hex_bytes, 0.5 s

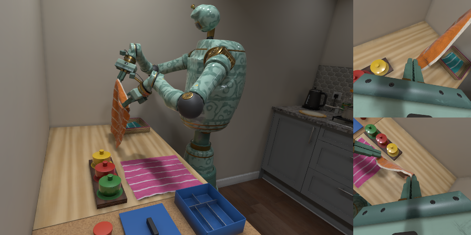R -302 171 1164, -31 83 -46, -95 -26 18, 2. L -229 258 1018, -71 66 25, 32 -1 95, 2. Base. Camera 537, 3 28 96, 99 -10 0

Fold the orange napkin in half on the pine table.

93488E6898097B36C7FFF7669389E980495A807F40800800800
